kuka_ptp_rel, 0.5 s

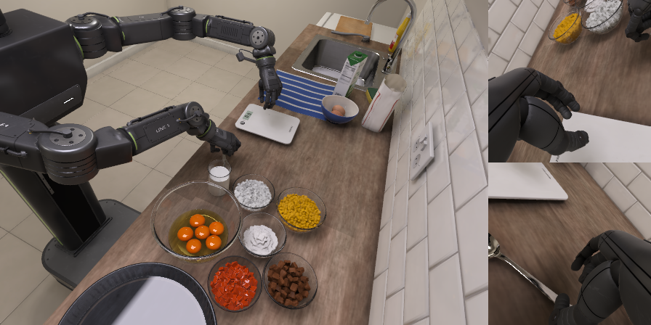R joints 84 -10 -99 68 53 -52 65, 531 233 38, 1 13 -99, 86 50 8, 20, tips 14 17 90, 14 62 91, 5 37 62, -8 34 55, -18 33 50. L joints 87 67 -82 71 110 -65 -41, 577 426 132, 0 1 -100, -76 65 1, 23, tips 13 -21 105, 20 -58 106, 6 -57 106, -8 -34 56, -18 -33 51. Torso joints 743. Camera 798 -341 664, -22 65 -73, 90 42 10

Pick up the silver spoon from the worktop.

R: PTP_REL {A1 -8.64, A2 0.30, A3 5.60, A4 -3.01, A5 -6.93, A6 0.29, A7 -5.92}
R: GRIP(19.3)
L: PTP_REL {A1 -0.13, A2 0.09, A3 -0.03, A4 0.15, A5 0.02, A6 0.18, A7 -0.01}
SET_torso({t1 1.6})
